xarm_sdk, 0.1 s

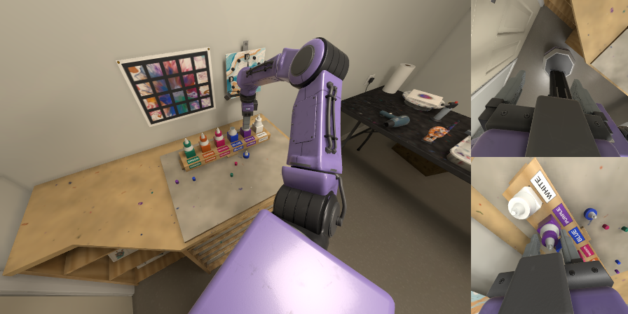R 453 -600 1008, 0 0 -100, -63 78 0, 43. L 360 201 1229, 0 0 -100, 0 -100 0, 94. Base. Head -52 48. Camera 98 -62 1479, 41 -52 -75, -79 -62 0
right.set_servo_cartesian([452.8, -599.9, 1008.3, 179.9, -0.3, -140.8])
right.set_gripper_position(387)
left.set_servo_cartesian([360.0, 200.7, 1229.3, 180.0, 0.0, 0.0])
left.set_gripper_position(850)
base.move(0.0, 0.0, 0.0)
head.move(-52.0, 48.5)

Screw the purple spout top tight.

right.set_servo_cartesian([452.9, -599.9, 1008.3, 179.9, -0.3, -130.3])
left.set_servo_cartesian([360.0, 200.9, 1229.2, 180.0, 0.0, 0.0])
